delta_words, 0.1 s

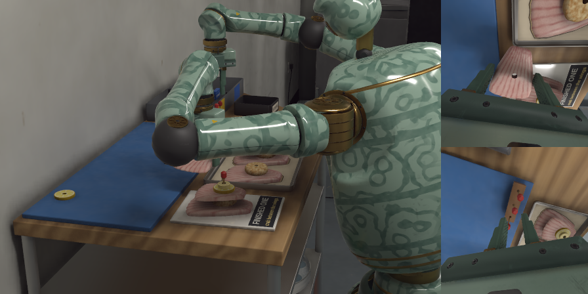R -20 459 1861, 0 100 0, 97 0 25, 27. L -56 514 1433, -1 100 0, 89 1 -46, 73. Base. Camera 601, 0 32 95, 100 1 0

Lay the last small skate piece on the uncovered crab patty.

R right 0 L right 32 up 4 away 19 cw 18 tipright 1 close 2 B500500500
